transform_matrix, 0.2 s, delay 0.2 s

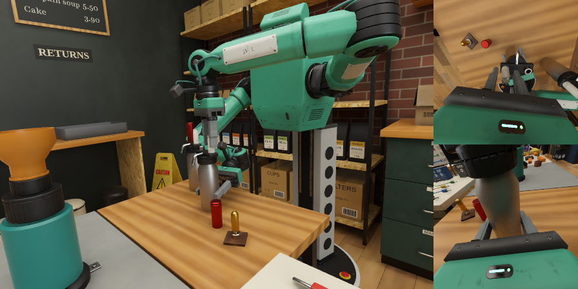R 595 181 53, 87 42 -25, 43 -90 0, 60. L 591 206 212, 0 -1 -100, -12 -99 1, 34. Base. Camera 907 788 323, -49 -85 -18, -86 51 -6
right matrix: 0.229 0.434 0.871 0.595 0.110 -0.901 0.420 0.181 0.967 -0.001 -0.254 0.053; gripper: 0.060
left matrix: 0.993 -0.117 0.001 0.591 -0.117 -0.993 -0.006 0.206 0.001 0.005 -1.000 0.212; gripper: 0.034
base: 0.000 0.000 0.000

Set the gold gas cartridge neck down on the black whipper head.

right matrix: 0.233 0.437 0.869 0.595 0.110 -0.899 0.423 0.181 0.966 -0.003 -0.258 0.053; gripper: 0.048
left matrix: 0.993 -0.122 0.001 0.590 -0.122 -0.993 -0.007 0.207 0.002 0.007 -1.000 0.217
